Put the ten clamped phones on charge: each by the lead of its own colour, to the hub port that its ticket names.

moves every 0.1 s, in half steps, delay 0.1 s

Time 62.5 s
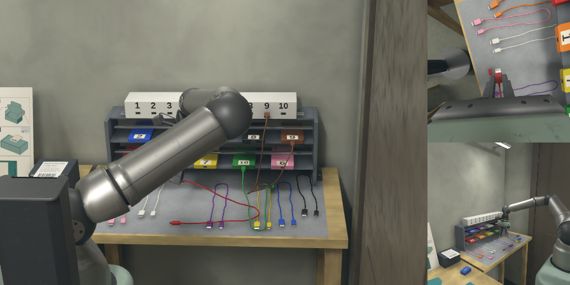C524 R475711674477597506528500596015e507631585

R538400506500544500500e483446469
R541404506501544501500
R542410508503542503500
R545412508503542503500
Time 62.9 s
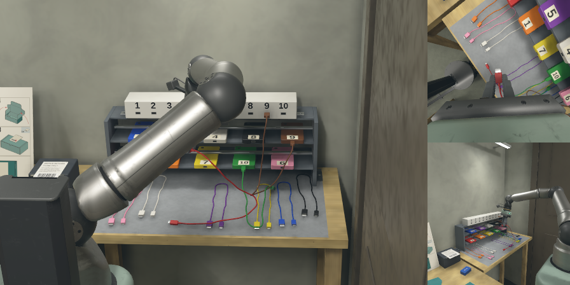C524 R483689675480597514559500581015e503618578

R545414508503542503500
R545414508503542503500
R543416509503542503500e479470492
R543416509501540501500e479474495
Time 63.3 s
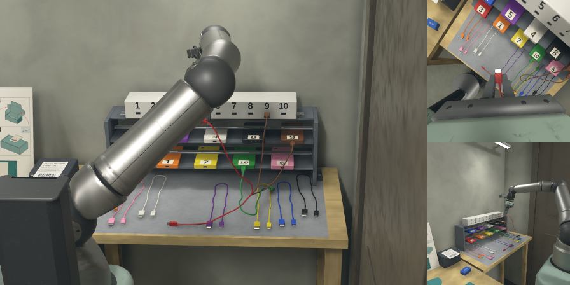C524 R493669677484596522582500558015e498609573

R541416506503540500500e475472499
R535414509503538500500
R521418511504534502500
R508420512503530500500
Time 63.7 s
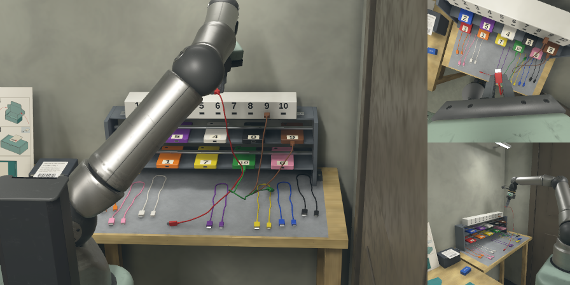C524 R502650679491596528595500530015e493603573

R494420511503524500500
R487424512503522500500
R485424513503522500500e472486520
R485424513503522500500
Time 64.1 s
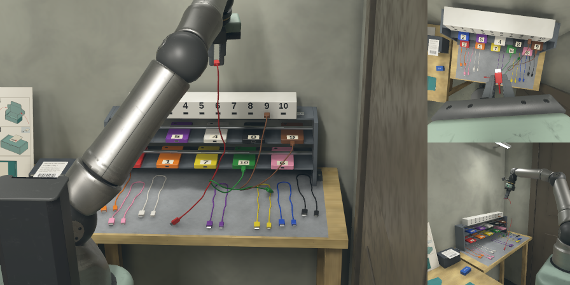C524 R502632681496595532599500510015e485597576

R487428512503520500500
R485432511501518499500
R488450508501514499500
R494470505501508499500
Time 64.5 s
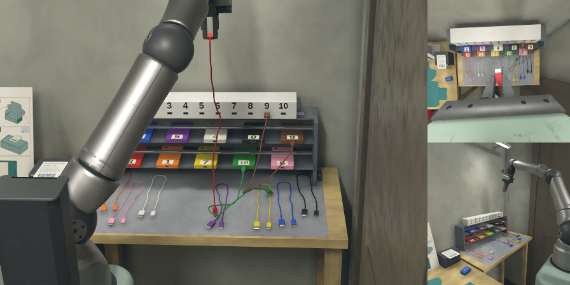C524 R499616684501594534600500495015e478595582

R497486503500504500500
R499496501
hold
hold
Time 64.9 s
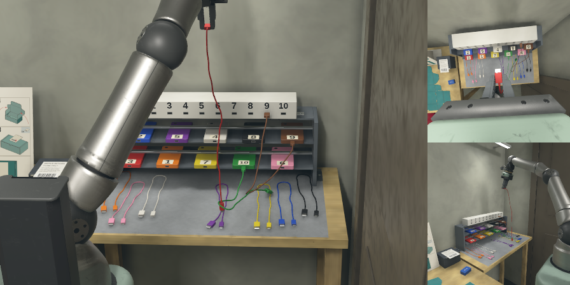C524 R497612685503594534600500490015e476595585

hold
hold
hold
hold
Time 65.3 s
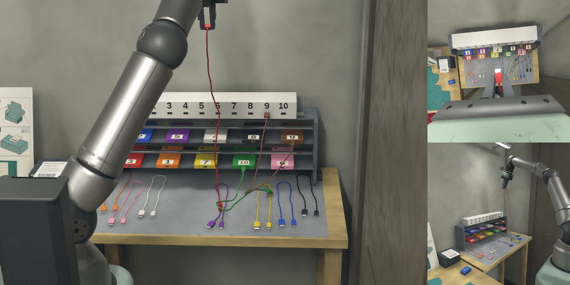C524 R498612685503594534600500490015e476595585

hold
hold
hold
hold
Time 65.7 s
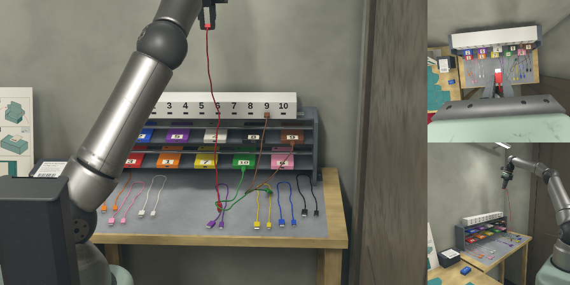C524 R498612685503594534600500490015e476595585

hold
hold
hold
R520496498504500499500
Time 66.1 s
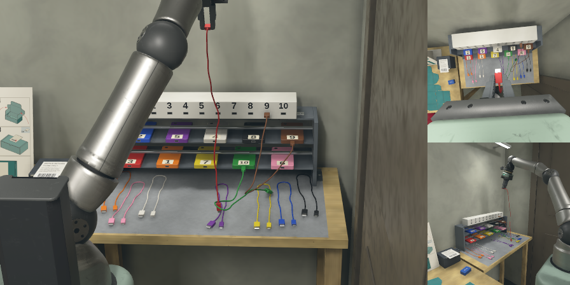C524 R498612685503594534600500490015e476595585

R540490496510500499500
R561486493513500499500
R574486493516500499500
R567488494514500498500
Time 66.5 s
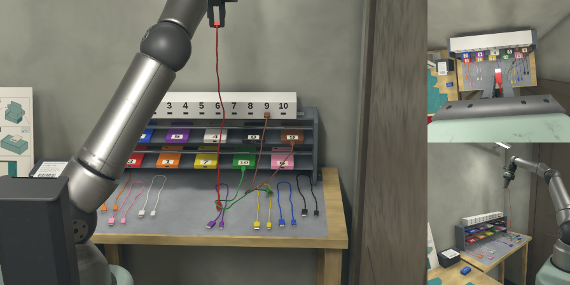C524 R506610684504592540600500491015e478595583

R548490494511500498500e522512491
R523494498e513508496
hold
hold
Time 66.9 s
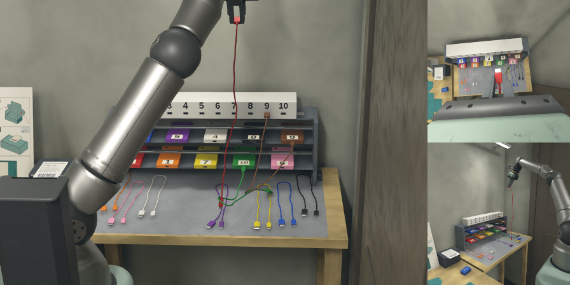C524 R516608683504588547600500491015e483598581

hold
hold
hold
hold
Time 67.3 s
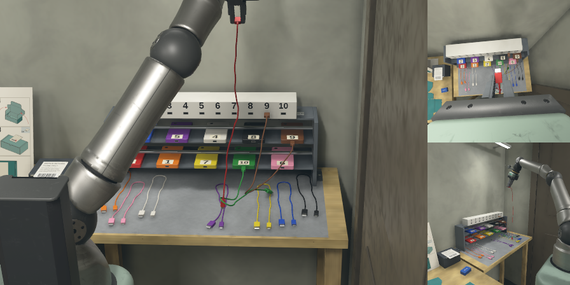C524 R516608683505588547600500491015e483597581

hold
hold
hold
hold
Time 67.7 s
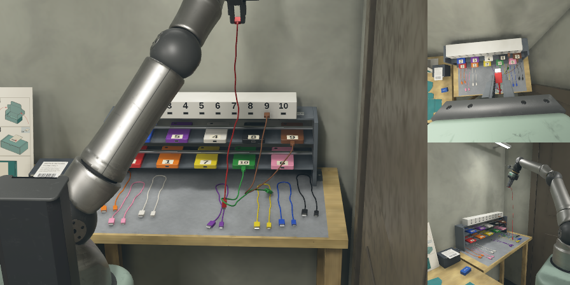C524 R516608683505588547600500491015e483597581

hold
hold
hold
hold
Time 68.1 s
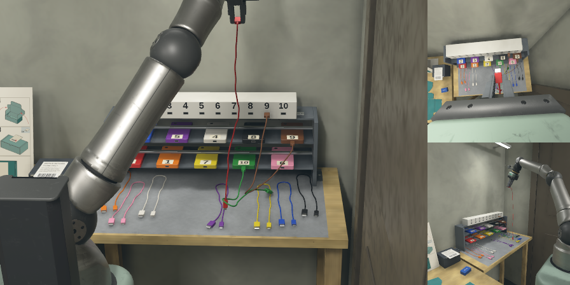C524 R516608683505588547600500491015e483597581

hold
hold
hold
R487502504
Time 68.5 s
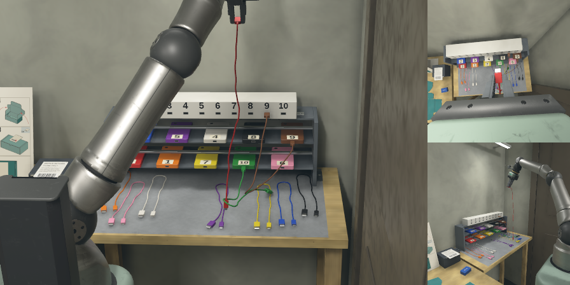C524 R516608683505588547600500491015e483597581

R471504507499500501500
R448506511496500501500
R430508517493500501500
R417510521493500501500
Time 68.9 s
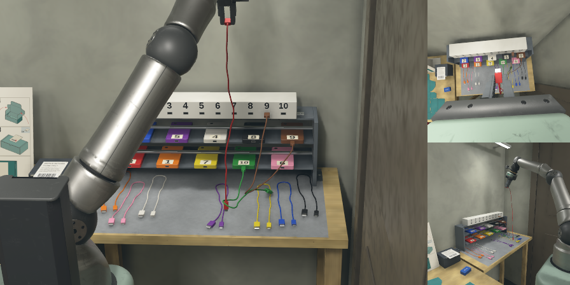C524 R508609685504589545600500491015e481596581

R412512522493500501500
R414510521494500500500e475492514
R415510522494500500500e478496520
R417514524493500501500
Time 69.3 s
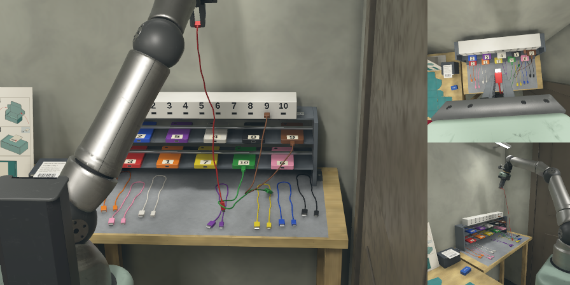C524 R489612690504591540600500490015e475593583

R418516522493500501500
R420518521493500501500
R422518521
R425520524496500501500
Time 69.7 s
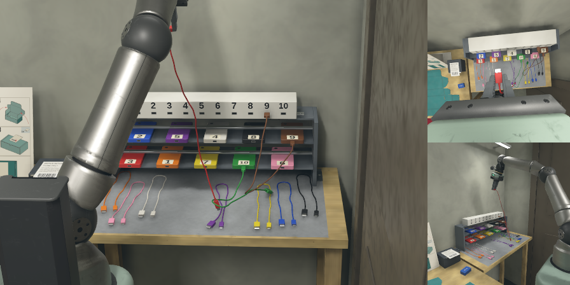C524 R471615695504593535600500490015e468592589

R427522523496500501500
R429526523496500501500e481510530
R435526521496498501500e483512532
R451532517496498501500e489510529
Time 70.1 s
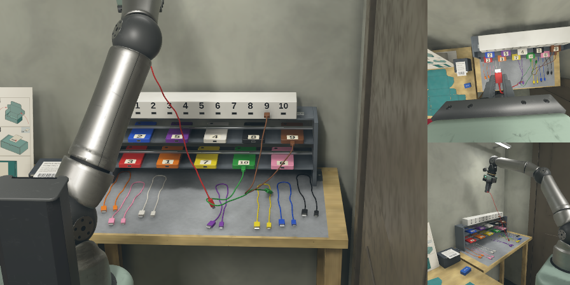C524 R455621700503595532600500490015e463593595

R467540514496500501500
R484546512496500501500
R495550510494500500500
R500554508494500500500
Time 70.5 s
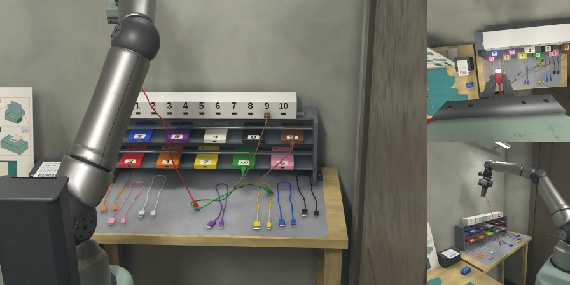C524 R449630703502596529600500491015e462595599

R500552508496500501500
R498550507496500501500
R498546507
R497536505497500500500
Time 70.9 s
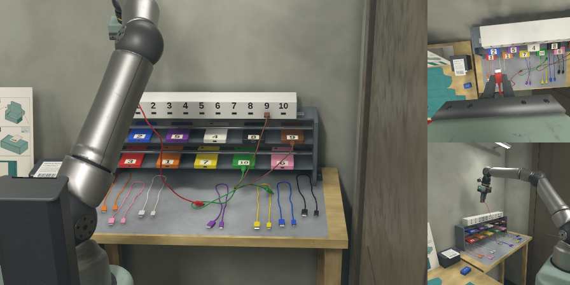C524 R448641705502597525600500491015e463598602

R498522504
hold
R501502499
hold
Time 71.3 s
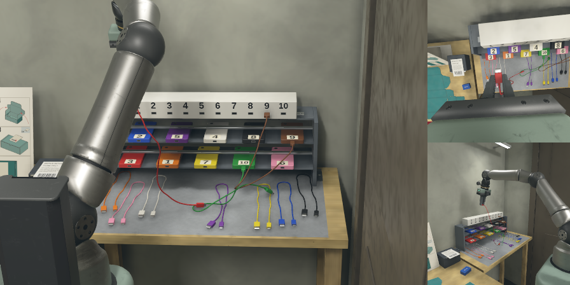C524 R448646706502597524600500491015e464599603

hold
hold
hold
hold
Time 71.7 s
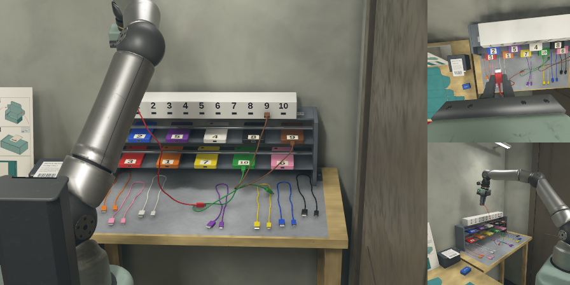C524 R448646705502597524600500491015e464599603

hold
hold
hold
R505510503e510508505
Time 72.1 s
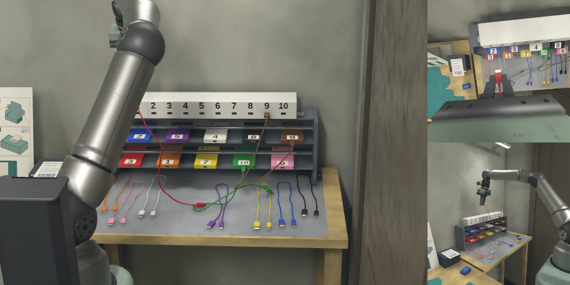C524 R448646705502597524600500491015e464599603

R511524506
R521544511
R527560516
R533570516
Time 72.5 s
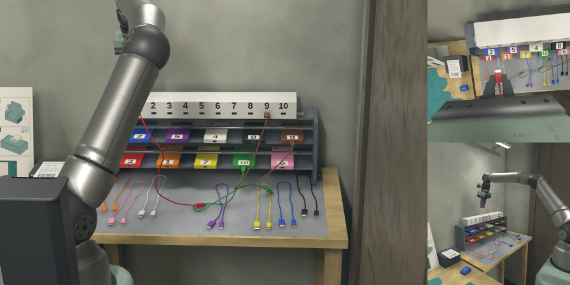C524 R451653707502597524600500491015e466601604

R536574516
R534574517e526534517
R534576517e526538520
R534572520e522536518
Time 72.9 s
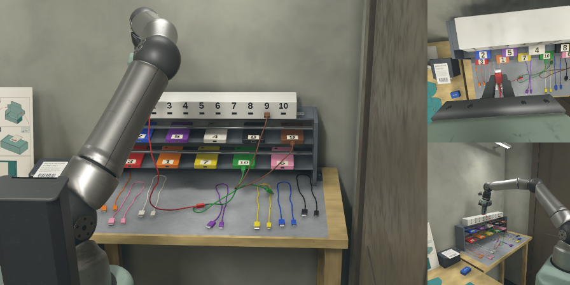C524 R459669711502597524600500491015e471608607

R531566520e516536521
R526556523e510536523
R518542526
R510526529
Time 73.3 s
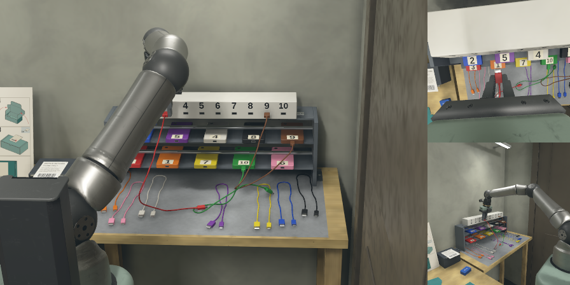C524 R466683716502597524600500491015e475616611

R504518529
R502510523
R501504516
hold
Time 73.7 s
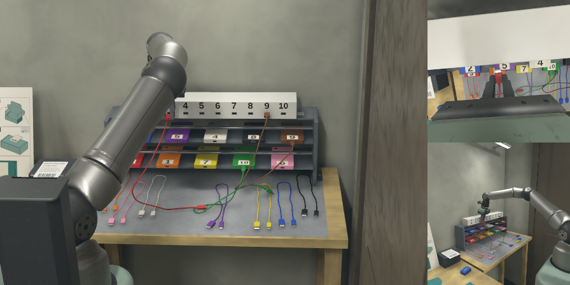C524 R467686721502597524600500491015e473622617

hold
hold
R500500500
hold
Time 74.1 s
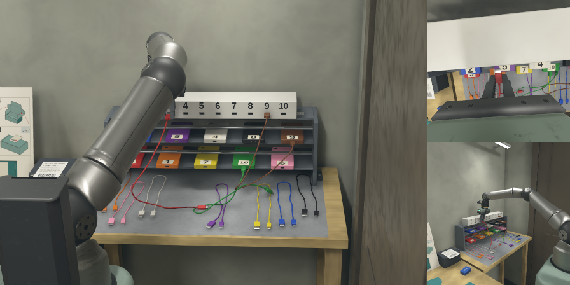C524 R467686722502597525600500491015e473622618

R500502503
R501502504
R501502507
R500500508
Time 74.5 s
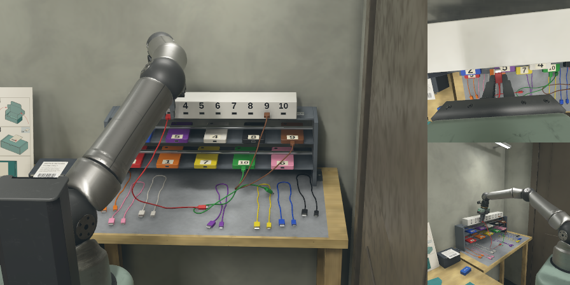C524 R467687723502597524600500491015e473623618

R501498510
R502500514
R502502517
R502502520
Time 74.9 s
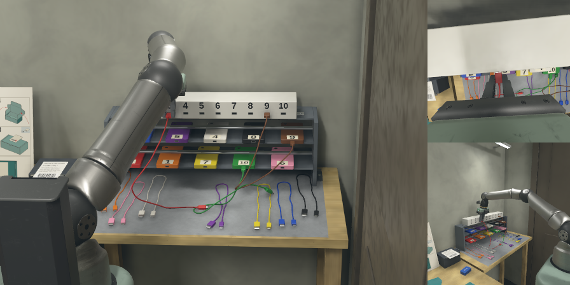C524 R467686725502597524600500491015e471625620

R502502523
R503502524
R502502520
hold
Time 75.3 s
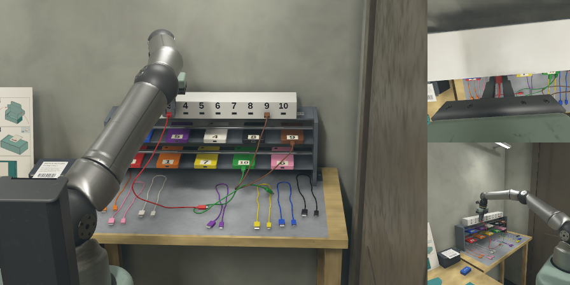C524 R467686726502598522600500490015e469628623

R502502517
R502502509
R501502504
hold
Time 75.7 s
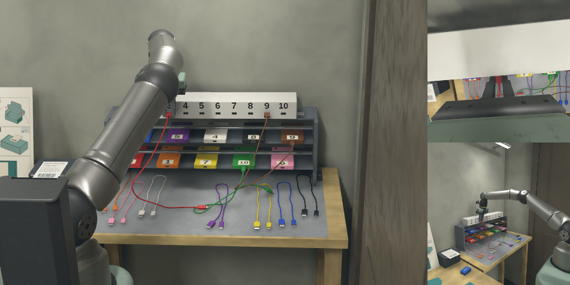C524 R467686726502597523600500490015e469627623

hold
R500502503
R500502500500500500510
R500502500500500500508
R500498500
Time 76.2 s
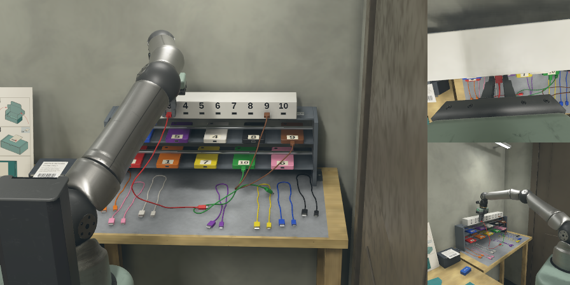C524 R467687726502597524600500490025e470626622

R499490496
R499480490
R499470474
R497464457e524456457
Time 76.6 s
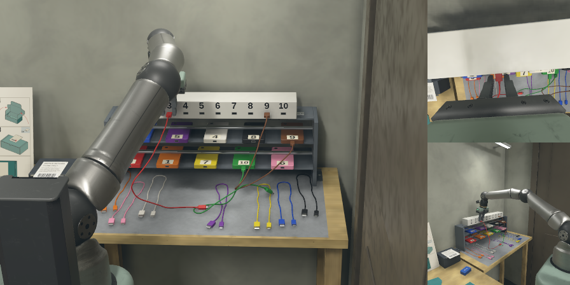C524 R467685725502597524600500490023e470625621

R496470436500504500500e532444439
R499486421500508503497
R507516418500524506500
R518546422501544507500
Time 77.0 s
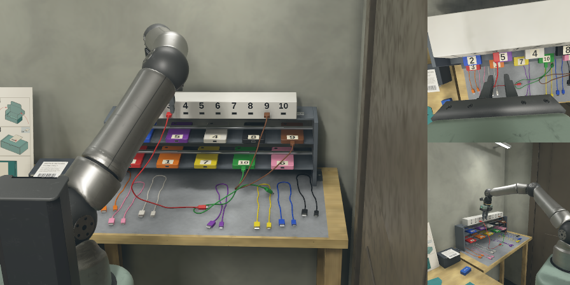C524 R466679712502597524599501487020e476613608

R529572428502560511500
R536586430505570514500e511476461
R539594433506576513500e503480470
R539594433508576512500e491480484
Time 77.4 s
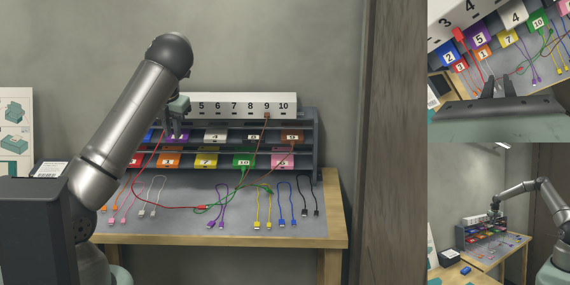C524 R472693695505597525585509447020e479604597

R539594433509576510500e479480495
R540592434512576508500e470484508
R537592437512574505500
R534592442512570505500
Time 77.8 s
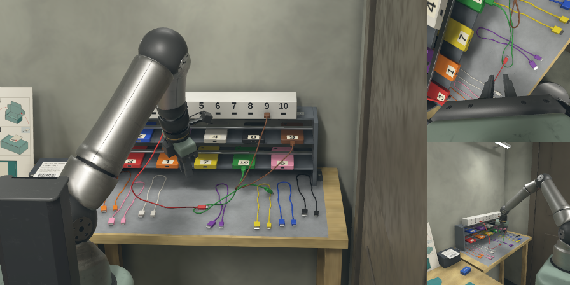C524 R481714680514595527541520411020e475600595

R527582465510556505500
R522570491507538502500
R515550519503522500500
R508528541
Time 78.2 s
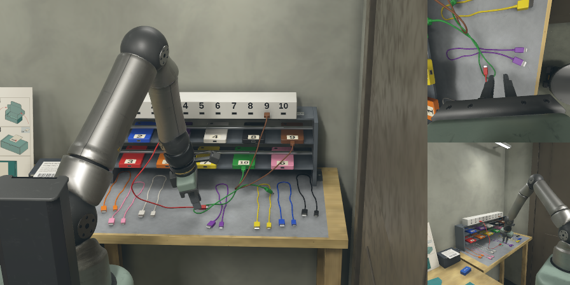C524 R487733672522594527500527404020e464603607

R509512549
R505504547e519528512
R502500536e515520508
R503498524e508512506
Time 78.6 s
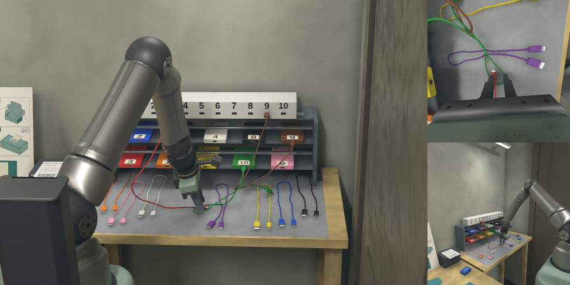C524 R489737682523594526497527404020e467610612

Re503504503
hold
hold
R499506501496502498500
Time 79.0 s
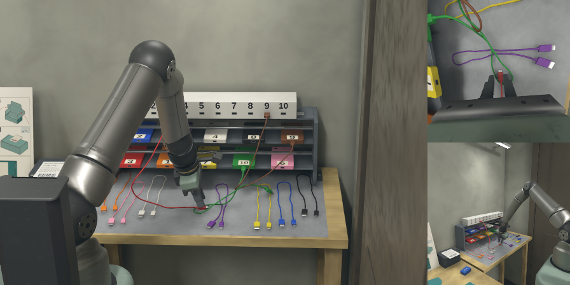C524 R489737685523594526497527404020e468612613

R499514501492504497500
R499516501
R499514499
R501508499
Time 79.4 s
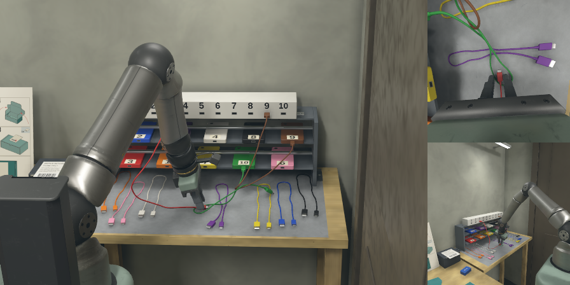C524 R489739685525594522496524403020e467614615

R500504500499500499500
hold
hold
R500500500500500500480
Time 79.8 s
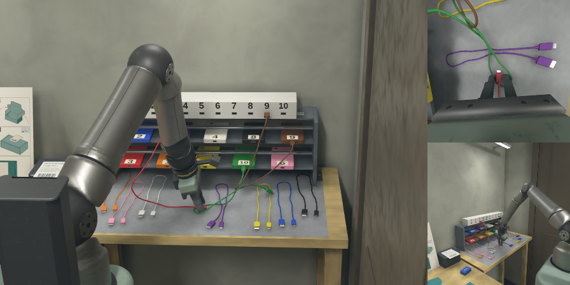C524 R489740685525594522496523403020e467615616

hold
hold
hold
hold
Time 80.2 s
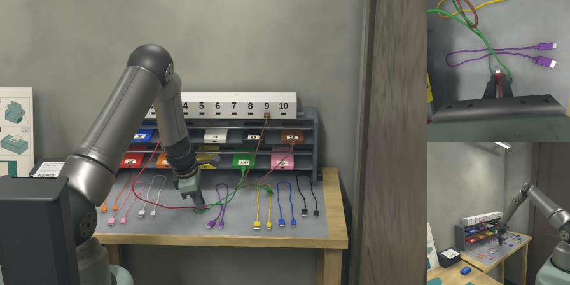C524 R489740685525594522496523403011e467615616

hold
R499494499
R499490493
R498486480
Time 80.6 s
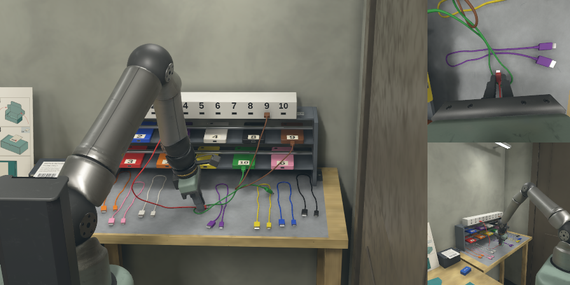C524 R489740685525594522496523403011e466614616

R498486464e497474479
R496486450e491466475
R495482443e484460474
R486464454500498500500e486456464
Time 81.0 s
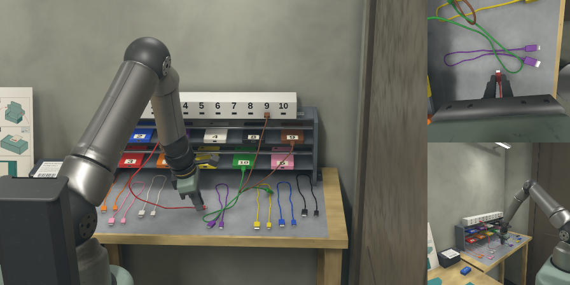C524 R488737678525594522496524403011e465609612

R474442475499494501500
R460424504497488500500
R445416528497480500500
R432422544494470500500
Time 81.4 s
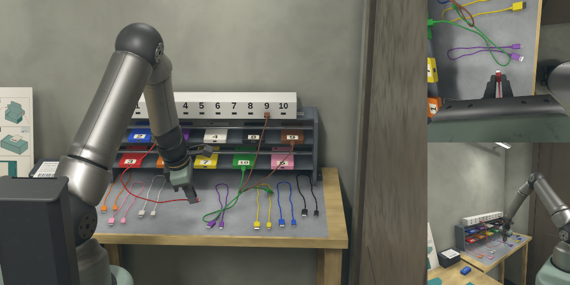C524 R482725672524594523501523403011e462599603

R425432551492460500500
R416456559490444498500e511508506
R407480564490426495500e520528525
R407502564489414494500
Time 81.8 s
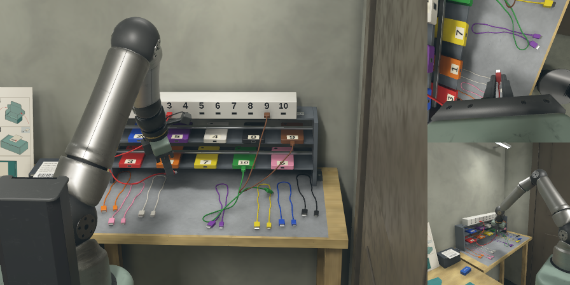C524 R466710683518595524532517407011e462596600

R407516564489408491500
R412532560491406490500
R420542558492406488500e512572559
R438542553496422490500e510570553
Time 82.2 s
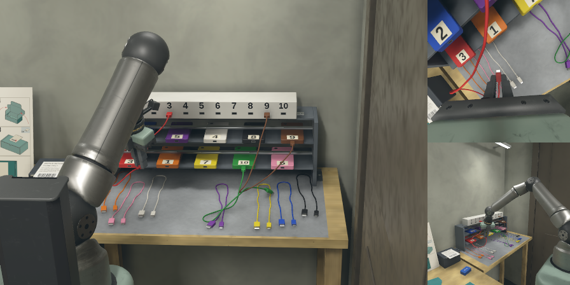C524 R445713697507597524585507447011e465608611

R456536547499444493500
R478524541500468494500
R494516535500488497500
R500510524
